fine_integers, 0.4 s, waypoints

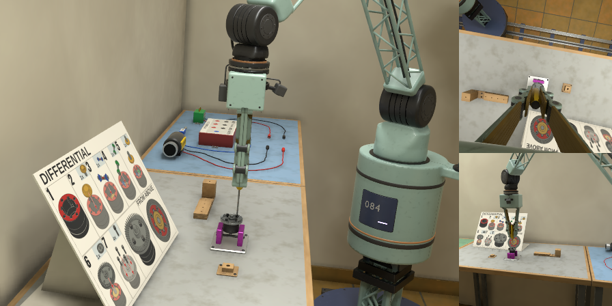R 840 -29 169, 0 0 -100, 80 60 0, 21. Base. Camera 1839 758 584, -74 -61 -28, -65 76 7
84042,-2866,16922,-14067,-28059,-10,2068,0,0,0

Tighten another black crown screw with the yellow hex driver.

84047,-2876,16521,-11215,-29406,26,3,1,5,2
